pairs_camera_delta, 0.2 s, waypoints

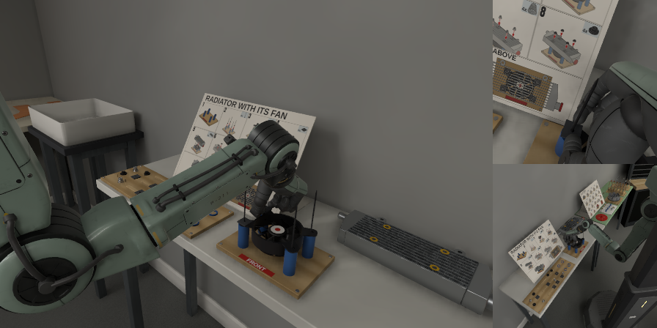R 48 111 727, -30 78 56, 70 -22 68, 8, tips 22 36 129, 24 73 131, 8 53 82, -14 50 72. Base. Camera 445, 4 -92 -39

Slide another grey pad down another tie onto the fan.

position x=+1 y=+1 z=+0 grip=-8 thumb thumb_x=+0 thumb_y=+4 thumb_z=-1 index index_x=+1 index_y=-3 index_z=-2 middle middle_x=+0 middle_y=+0 middle_z=-1 ring ring_x=+0 ring_y=+1 ring_z=-1 | base forward=+0 left=+0 turn_left=+0.0
